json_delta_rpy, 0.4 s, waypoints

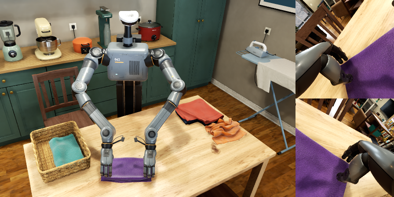R 696 -73 804, 1 -1 -100, 100 -1 1, 45, tips 17 16 124, 26 78 125, 6 78 125, -15 78 121. L 695 145 800, 1 0 -100, -100 1 -1, 44, tips 17 -17 123, 26 -77 125, 6 -78 124, -15 -78 121. Base. Camera 1690 103 1915, -85 3 -53, 1 100 3

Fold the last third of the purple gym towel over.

{"right": {"position": {"x": -4.0, "y": 0.0, "z": -2.0}, "rotation": {"roll": 0.4, "pitch": 0.0, "yaw": 0.0}, "thumb": {"thumb_x": 0.1, "thumb_y": -0.3, "thumb_z": 0.0}, "index": {"index_x": 0.2, "index_y": -1.0, "index_z": -0.5}, "middle": {"middle_x": 0.0, "middle_y": 0.3, "middle_z": -0.3}, "ring": {"ring_x": -0.2, "ring_y": -0.2, "ring_z": 0.0}}, "left": {"position": {"x": -4.0, "y": 0.0, "z": 0.0}, "rotation": {"roll": 0.0, "pitch": -0.1, "yaw": 0.0}, "grip": 0.47, "thumb": {"thumb_x": 0.0, "thumb_y": 0.8, "thumb_z": -0.1}, "index": {"index_x": 0.1, "index_y": 0.3, "index_z": -0.1}, "middle": {"middle_x": 0.0, "middle_y": 0.0, "middle_z": -0.7}, "ring": {"ring_x": -0.2, "ring_y": -0.1, "ring_z": 0.0}}, "base": {"forward": 0.0, "left": 0.0, "turn_left": 0.1}}
